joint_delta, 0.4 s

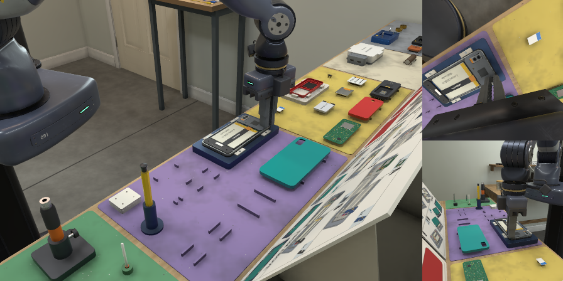R joints -26 59 68 -1 52 57, 555 241 37, 2 -1 -100, 50 87 0, 7. Torso joints 545. Base. Camera 713 -456 449, -33 77 -55, 92 38 -1

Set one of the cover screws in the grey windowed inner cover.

R499501499498503502498 B500500500
